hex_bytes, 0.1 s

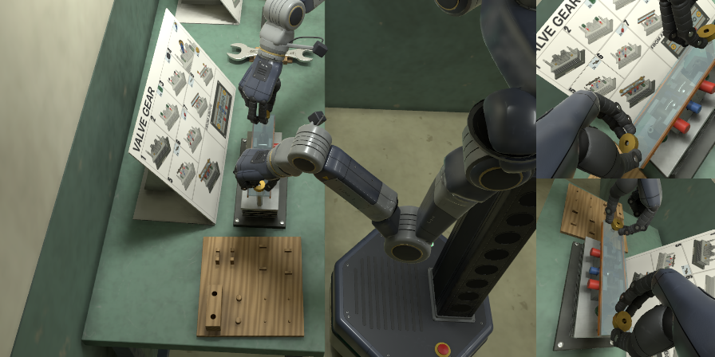R -10 1075 909, 0 100 0, -48 0 -88, 20, tips 15 28 124, 24 63 125, 6 65 125, -10 43 57, -22 41 51. L -22 1076 716, 1 100 0, 89 0 -45, 19, tips 17 -28 124, 23 -61 124, 6 -64 124, -10 -43 56, -22 -42 51. Base. Camera 1217, 0 83 56, 100 0 0

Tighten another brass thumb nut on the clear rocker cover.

7FB8018028028009D8F218008008008008008008008008008008008008008008008028058037FF80E9D9F738017F47FA800800800800800800800800800800800800800800800
